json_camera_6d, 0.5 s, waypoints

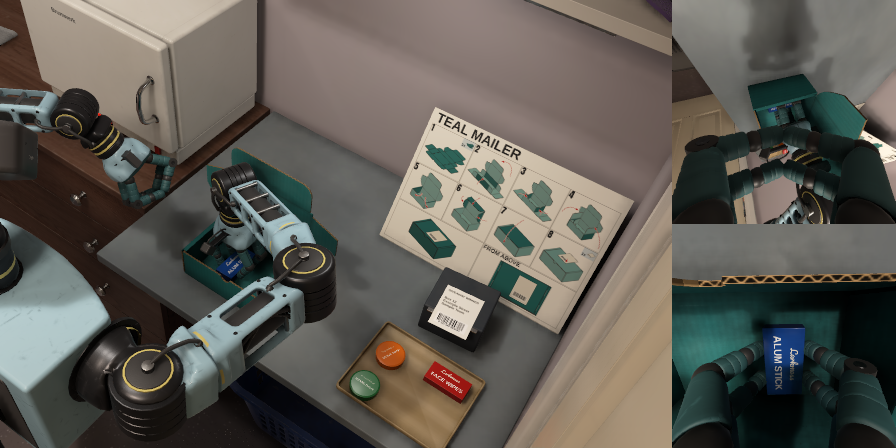R -201 76 1416, -9 67 74, -82 -47 33, 34, tips 19 -25 130, 19 26 131, -19 25 131, -19 -25 130. L -323 -53 1319, 56 62 55, 55 -78 30, 0, tips 19 6 108, 19 -7 109, -19 -7 109, -19 6 108. Base. Camera 1139, 9 -67 -74
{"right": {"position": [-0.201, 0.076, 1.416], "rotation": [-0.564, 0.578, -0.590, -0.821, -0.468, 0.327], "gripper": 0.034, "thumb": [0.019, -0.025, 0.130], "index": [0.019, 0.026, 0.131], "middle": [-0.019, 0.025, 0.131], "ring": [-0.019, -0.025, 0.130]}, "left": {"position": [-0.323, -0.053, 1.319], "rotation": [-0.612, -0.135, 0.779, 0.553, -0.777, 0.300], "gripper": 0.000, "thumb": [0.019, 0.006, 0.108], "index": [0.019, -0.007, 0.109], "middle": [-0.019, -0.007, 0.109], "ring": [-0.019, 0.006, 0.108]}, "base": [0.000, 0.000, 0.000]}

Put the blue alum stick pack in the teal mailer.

{"right": {"position": [-0.200, 0.078, 1.416], "rotation": [-0.565, 0.579, -0.589, -0.821, -0.469, 0.326], "gripper": 0.020, "thumb": [0.019, -0.014, 0.127], "index": [0.019, 0.007, 0.125], "middle": [-0.019, 0.007, 0.125], "ring": [-0.019, -0.007, 0.125]}, "left": {"position": [-0.323, -0.053, 1.319], "rotation": [-0.613, -0.137, 0.778, 0.554, -0.777, 0.300], "gripper": 0.000, "thumb": [0.019, 0.005, 0.108], "index": [0.019, -0.005, 0.108], "middle": [-0.019, -0.005, 0.108], "ring": [-0.019, 0.004, 0.108]}, "base": [0.000, 0.000, 0.000]}
